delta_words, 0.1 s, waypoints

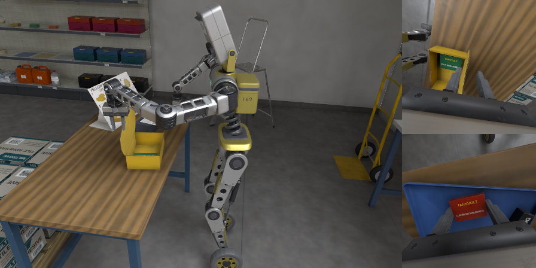R -147 905 1965, 0 100 0, -11 0 -99, 72. L -373 657 1263, 0 100 9, -100 0 -2, 35. Base. Camera 1723, 1 48 88, 100 -3 0

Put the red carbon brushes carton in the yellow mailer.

R up 20 tipaway 0 close 2 L down 1 tipaway 0 B500500500
